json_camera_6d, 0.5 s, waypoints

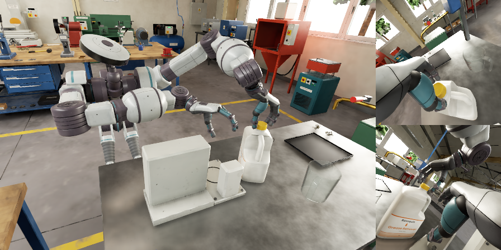R 157 22 920, 48 87 11, 69 -30 -66, 100, tips 21 -2 153, 30 118 155, 6 119 154. L 323 -8 897, -4 87 50, -91 18 -38, 62, tips 22 -17 153, 30 -99 154, 5 -99 155. Camera 699, 4 -87 -49
{"right": {"position": [0.157, 0.022, 0.920], "rotation": [0.541, -0.392, 0.744, 0.688, -0.303, -0.659], "gripper": 0.100, "thumb": [0.021, -0.002, 0.153], "index": [0.030, 0.118, 0.155], "middle": [0.006, 0.119, 0.154]}, "left": {"position": [0.323, -0.008, 0.897], "rotation": [0.419, 0.465, -0.780, -0.907, 0.177, -0.382], "gripper": 0.062, "thumb": [0.022, -0.017, 0.153], "index": [0.030, -0.099, 0.154], "middle": [0.005, -0.099, 0.155]}}

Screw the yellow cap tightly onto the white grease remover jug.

{"right": {"position": [0.164, 0.031, 0.921], "rotation": [0.537, -0.393, 0.747, 0.691, -0.303, -0.656], "gripper": 0.100, "thumb": [0.022, -0.002, 0.153], "index": [0.030, 0.118, 0.155], "middle": [0.006, 0.118, 0.154]}, "left": {"position": [0.323, -0.005, 0.899], "rotation": [0.419, 0.471, -0.776, -0.907, 0.178, -0.382], "gripper": 0.051, "thumb": [0.022, -0.021, 0.153], "index": [0.030, -0.093, 0.154], "middle": [0.005, -0.093, 0.155]}}
